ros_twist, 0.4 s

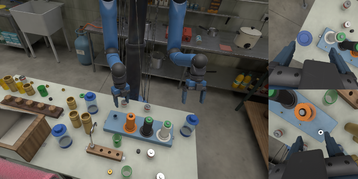R 512 -157 226, 15 7 -99, 42 -91 0, 60. L 584 236 294, 42 -2 -91, -4 -100 0, 94. Base. Camera 1099 -192 925, -70 12 -70, 12 99 6

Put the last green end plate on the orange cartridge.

right_twist: {linear: {x: -0.138, y: -0.190, z: -0.017}, angular: {x: 0.06, y: -0.10, z: 0.20}}
right_gripper: {position: 0.060}
left_twist: {linear: {x: 0.000, y: 0.000, z: 0.000}, angular: {x: 0.00, y: 0.00, z: 0.00}}
left_gripper: {position: 0.094}
cmd_vel: {linear: {x: 0.000, y: 0.000}, angular: {z: 0.000}}
